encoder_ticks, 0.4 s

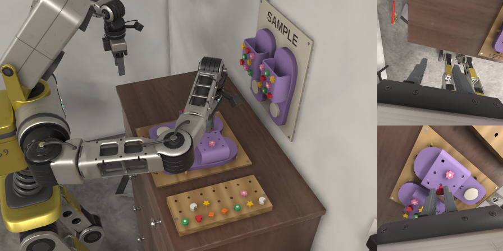R joints 94 23 -81 76 91 -101 98, 516 -105 93, 0 0 -100, -70 -71 0, 16. L joints 137 63 -117 124 -64 93 -127, 333 252 140, 0 0 -100, -6 -100 0, 56. Torso joints 441. Base. Camera 100 -985 920, 28 71 -65, 93 -37 0
3118,2308,1127,2910,3082,897,3161,16,3612,2770,715,3456,1315,3103,599,56,441,0,0,2048

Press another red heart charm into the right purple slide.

3088,2312,1117,2921,3062,923,3164,0,3612,2770,715,3456,1315,3103,599,56,441,0,0,2048
